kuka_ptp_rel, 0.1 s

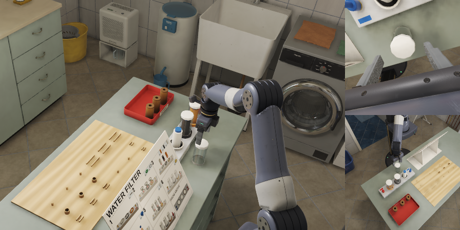R joints 46 48 70 0 61 -44, 435 -385 152, 1 -1 -100, -3 -100 1, 80. Torso joints 592. Base. Camera 150 755 1198, 27 -72 -64, -90 -43 10

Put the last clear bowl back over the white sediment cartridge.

PTP_REL {A1 -0.11, A2 0.23, A3 -0.40, A4 -0.26, A5 0.57, A6 0.04}
